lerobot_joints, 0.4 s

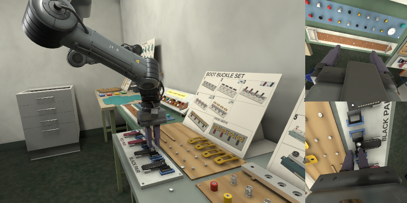R joints -20 34 -16 95 -45 -56 -21, 230 -306 843, -1 -1 -100, -100 0 1, 18. L joints -13 -2 9 113 3 -100 -12, 351 302 1002, 0 0 -100, 0 -100 0, 94. Torso joints 674. Base. Camera 28 -943 1130, 31 93 -20, 94 -33 -7
{"right_j1.pos": -20.1, "right_j2.pos": 33.6, "right_j3.pos": -16.4, "right_j4.pos": 95.0, "right_j5.pos": -45.1, "right_j6.pos": -55.8, "right_j7.pos": -21.2, "right_grip.pos": 19, "left_j1.pos": -12.9, "left_j2.pos": -1.6, "left_j3.pos": 9.1, "left_j4.pos": 112.8, "left_j5.pos": 2.8, "left_j6.pos": -99.8, "left_j7.pos": -12.0, "left_grip.pos": 100, "t1.pos": 674.1, "forward.pos": 0.0, "left.pos": 0.0, "turn_left.pos": 0.0}

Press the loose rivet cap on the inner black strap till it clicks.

{"right_j1.pos": -21.4, "right_j2.pos": 33.8, "right_j3.pos": -13.7, "right_j4.pos": 96.0, "right_j5.pos": -46.7, "right_j6.pos": -54.8, "right_j7.pos": -18.7, "right_grip.pos": 22, "left_j1.pos": -12.9, "left_j2.pos": -1.6, "left_j3.pos": 9.0, "left_j4.pos": 113.0, "left_j5.pos": 2.8, "left_j6.pos": -100.1, "left_j7.pos": -11.9, "left_grip.pos": 100, "t1.pos": 673.1, "forward.pos": 0.0, "left.pos": 0.1, "turn_left.pos": 0.0}
